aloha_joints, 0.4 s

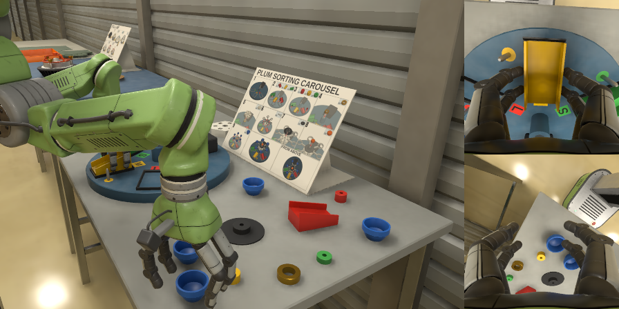R joints 60 -43 71 75 133 129 -50, 231 -459 102, 0 0 -100, -55 84 0, 72, tips 18 -44 146, 18 44 146, -18 44 146, -18 -44 147. L joints -13 -25 6 126 128 138 52, 287 150 58, 0 0 -100, -2 100 0, 61, tips 18 40 146, 18 -36 146, -18 -37 146, -18 39 147. Torso joints 788. Base. Camera 54 -868 489, 48 79 -39, 85 -52 0
[-0.221, -0.433, 0.113, 2.202, 2.227, 2.408, 0.901, 0.48, 0.018, 0.040, 0.146, 0.018, -0.036, 0.146, -0.018, -0.037, 0.146, -0.018, 0.039, 0.147, 1.049, -0.755, 1.246, 1.307, 2.328, 2.258, -0.869, 0.57, 0.018, -0.044, 0.146, 0.018, 0.044, 0.146, -0.018, 0.044, 0.146, -0.018, -0.044, 0.147, 0.788, 0.000, 0.000, 0.000]

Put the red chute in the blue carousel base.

[-0.223, -0.439, 0.136, 2.209, 2.191, 2.457, 0.866, 0.58, 0.018, 0.045, 0.146, 0.018, -0.045, 0.146, -0.018, -0.045, 0.146, -0.018, 0.045, 0.147, 1.036, -0.728, 1.246, 1.279, 2.329, 2.256, -0.894, 0.66, 0.018, -0.051, 0.146, 0.018, 0.051, 0.146, -0.018, 0.052, 0.146, -0.018, -0.052, 0.147, 0.788, 0.000, 0.000, 0.000]
